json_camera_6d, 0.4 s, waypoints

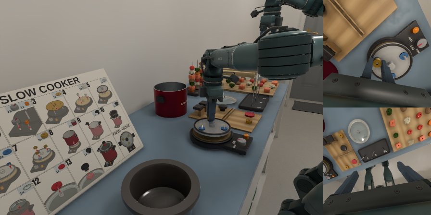R 480 -288 928, 4 92 38, 70 -30 65, 110. L 182 30 756, 4 92 38, 2 38 -93, 22. Base. Camera 399, -4 -92 -38
{"right": {"position": [0.480, -0.288, 0.928], "rotation": [-0.711, -0.243, 0.660, 0.702, -0.302, 0.645], "gripper": 0.110}, "left": {"position": [0.182, 0.030, 0.756], "rotation": [0.999, -0.039, 0.002, 0.016, 0.379, -0.925], "gripper": 0.022}, "base": [0.000, 0.000, 0.000]}

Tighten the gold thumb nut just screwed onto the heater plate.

{"right": {"position": [0.479, -0.287, 0.928], "rotation": [-0.711, -0.242, 0.660, 0.702, -0.302, 0.645], "gripper": 0.110}, "left": {"position": [0.181, 0.030, 0.756], "rotation": [0.622, 0.270, -0.735, -0.782, 0.261, -0.567], "gripper": 0.017}, "base": [-0.001, 0.000, 0.000]}
